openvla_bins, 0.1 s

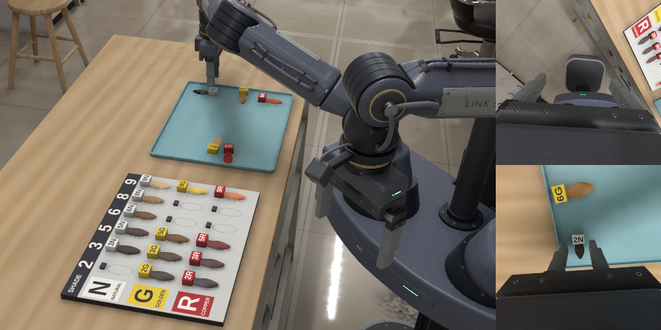R -93 -236 1742, -3 80 60, -19 58 -79, 36. L 142 92 884, -3 80 59, -59 -49 64, 110. Camera 1748, 3 -80 -59

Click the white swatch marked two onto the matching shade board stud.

128 131 130 128 128 128 83 128 128 128 128 128 128 255
